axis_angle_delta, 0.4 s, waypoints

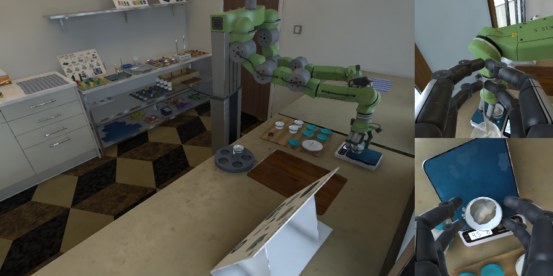R 722 -232 57, 10 -6 -99, -51 -86 0, 57, tips 19 -37 146, 18 36 146, -18 37 146, -18 -36 147. L 679 -109 294, 29 -96 0, -92 -28 -26, 0, tips 18 7 146, 18 -6 145, -18 -7 146, -18 8 147. Base. Camera 630 -1421 759, -46 71 -54, 85 52 -5

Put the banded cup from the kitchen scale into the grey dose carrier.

right position: 0.0 0.0 -0.1; rotation: -0.03 -0.09 -1.00 0.9; gripper: 3.3; thumb: 0.0 1.3 0.0; index: 0.0 -1.3 0.0; middle: 0.0 -1.3 0.0; ring: 0.0 1.3 0.0
left position: 0.0 0.1 -0.1; thumb: 0.0 -0.1 -0.1; index: 0.0 0.2 -0.1; middle: 0.0 0.4 -0.2; ring: 0.0 -0.4 -0.3
base: 0.0 0.0 0.0
